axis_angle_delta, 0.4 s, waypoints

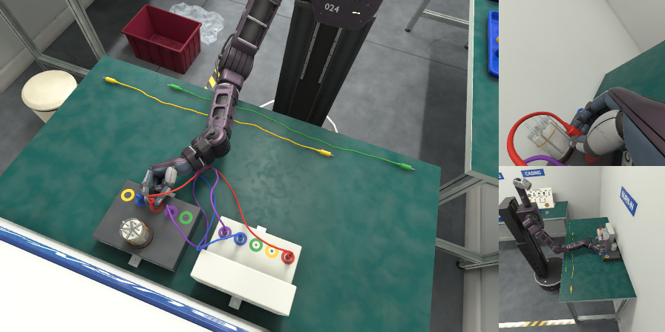R 674 -331 87, 99 1 -11, 1 -100 -1, 7, tips 11 29 105, 19 49 105, 5 49 105, -9 36 47, -18 35 43. Base. Camera 846 -104 713, -44 -5 -90, -23 97 6

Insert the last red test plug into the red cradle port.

position: -0.1 0.0 -1.0; gripper: 0.0; thumb: 0.4 2.6 -1.1; index: -0.2 -1.2 -0.5; middle: 0.0 -1.1 -0.6; ring: 0.0 0.0 0.0; little: 0.0 0.0 0.0
base: 0.0 0.0 0.0
